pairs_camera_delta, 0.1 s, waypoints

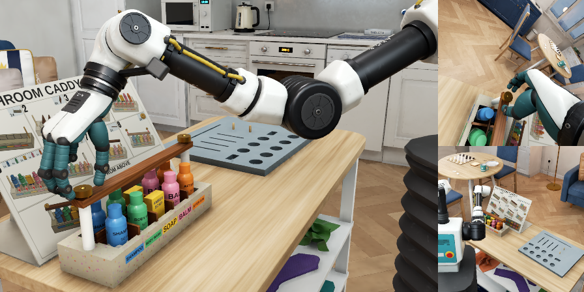R -204 56 676, 1 95 32, -62 26 -74, 41, tips 15 19 124, 23 75 125, 6 74 125, -10 40 66, -21 39 60. Base. Camera 429, -1 -95 -32

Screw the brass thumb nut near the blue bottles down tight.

position x=+0 y=+3 z=+1 rotation rx=-0.2 ry=-0.5 rz=-0.3 grip=-5 thumb thumb_x=+0 thumb_y=+4 thumb_z=+0 index index_x=+0 index_y=-2 index_z=+0 middle middle_x=+0 middle_y=-2 middle_z=+0 ring ring_x=+0 ring_y=+0 ring_z=+0 little little_x=+0 little_y=+0 little_z=+0 | base forward=+0 left=+0 turn_left=+0.0
